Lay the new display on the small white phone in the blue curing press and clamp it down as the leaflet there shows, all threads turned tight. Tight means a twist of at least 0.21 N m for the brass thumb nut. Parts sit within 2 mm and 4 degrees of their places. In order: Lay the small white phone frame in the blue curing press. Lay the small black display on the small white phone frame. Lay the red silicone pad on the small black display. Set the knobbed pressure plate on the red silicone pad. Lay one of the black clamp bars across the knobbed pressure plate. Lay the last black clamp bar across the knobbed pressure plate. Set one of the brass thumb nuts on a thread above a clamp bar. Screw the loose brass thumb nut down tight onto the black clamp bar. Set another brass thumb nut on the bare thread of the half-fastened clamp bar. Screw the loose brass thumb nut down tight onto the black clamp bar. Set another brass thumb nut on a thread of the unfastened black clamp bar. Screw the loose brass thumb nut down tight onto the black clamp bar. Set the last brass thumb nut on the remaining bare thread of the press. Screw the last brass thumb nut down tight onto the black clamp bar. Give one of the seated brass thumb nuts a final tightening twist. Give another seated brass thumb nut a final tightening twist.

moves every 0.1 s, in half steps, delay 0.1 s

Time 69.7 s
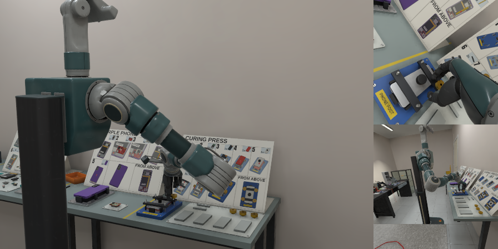C508 R484621617500600501497499600035t515524624i524570626m508577627r490541565l478540559e522571516

R558502504m497488497l501499501
R532502517i498492499m499493498
R507500536i498491498m500499500
R492498546i500497499m501502501
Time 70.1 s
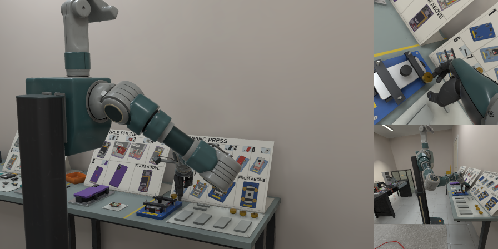C508 R495622619500600501498499600030t515524624i524570626m506567624r490540566l479539560e523570518

R483498534i500501500
R465500516
R442498502m500501500
R432498495e485518514
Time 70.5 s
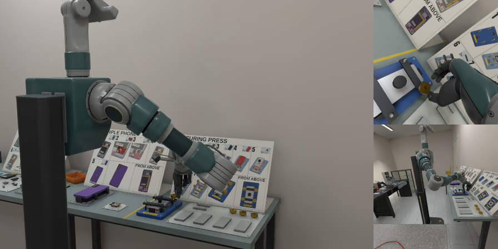C508 R490622625500600500498500600032t510523624i523570625m506569625r490540566l479539560e520573523

R440498491t509503500
R460498481t513510500
R484498463t507508499
R502500454t501502500
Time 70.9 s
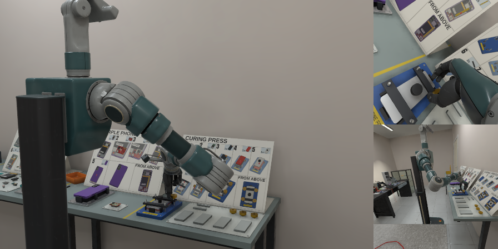C508 R481622622500600500497500600031t516524624i523570625m506570625r490540566l479539560e519575522

R514500463t498499500
R531500481
R556502495498500499500
R571502502m498493499
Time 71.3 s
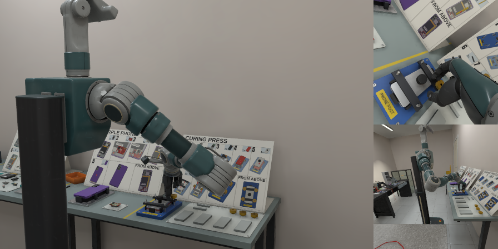C508 R484621617500600501496499600035t516524624i523570625m508578627r490540566l479539560e522571517

R556502503m498489498
R532502517i498492499m499494498
R507500536i499491499m500499500
R492498546i500497499m500501500
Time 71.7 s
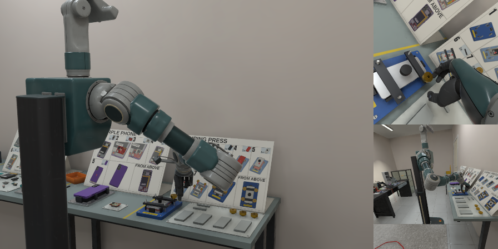C508 R495622619500600500497500600030t515524624i523570625m506568625r490540566l479539560e523569518

R480498536i501500500
R465500516i500502500m500501500
R441498502
R433498493
